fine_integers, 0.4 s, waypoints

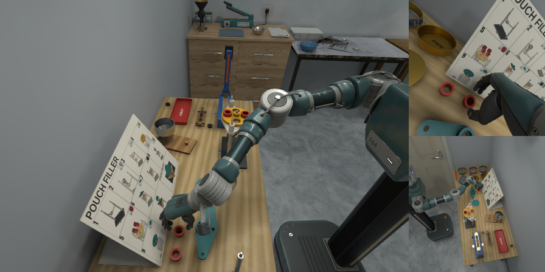R 707 112 58, 1 -1 -100, 99 -12 1, 44, tips 15 18 124, 24 76 125, 6 76 125, -10 40 66, -22 39 59. Base. Camera 639 461 734, -3 -76 -65, -100 3 0
70727,11159,5759,23469,20742,8,4352,1487,1775,12437,2374,7610,12527,645,7646,12487,-992,4003,6571,-2163,3926,5920,0,0,0

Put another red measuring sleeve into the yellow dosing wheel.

70833,11086,2920,23461,20741,21,4622,1452,1707,12435,2374,7743,12527,641,7785,12483,-996,3995,6569,-2114,3924,5929,-1,5,0
